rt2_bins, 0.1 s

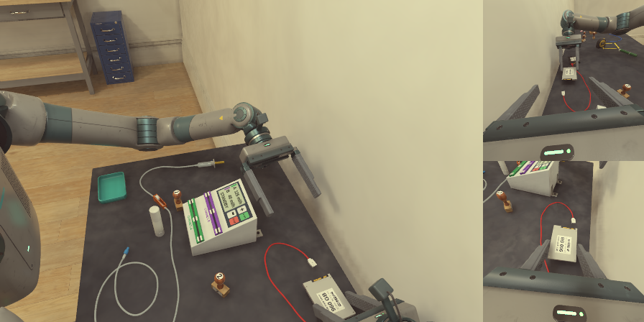R 638 -329 46, 7 70 -71, 99 -10 0, 69. L 666 -112 145, 1 -91 -41, -100 -2 3, 128. Base. Camera 304 -548 708, 36 70 -62, 89 -46 0

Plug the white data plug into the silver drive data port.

0 128 128 128 128 128 128 137 128 120 120 139 127 128 0 128 128 128
